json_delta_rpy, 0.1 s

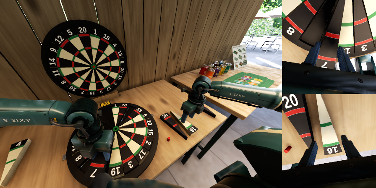R 344 -386 866, 0 0 -100, 17 -98 0, 57. L 303 58 886, -8 4 -100, -43 -90 0, 41. Base. Camera 112 -30 1274, 76 -28 -58, -34 -94 0

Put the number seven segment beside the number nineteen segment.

{"right": {"position": {"x": 0.2, "y": 0.3, "z": -3.0}}, "left": {"position": {"x": 0.3, "y": -0.2, "z": -5.1}, "rotation": {"roll": -0.1, "pitch": -0.2, "yaw": 0.0}, "grip": 0.32}}
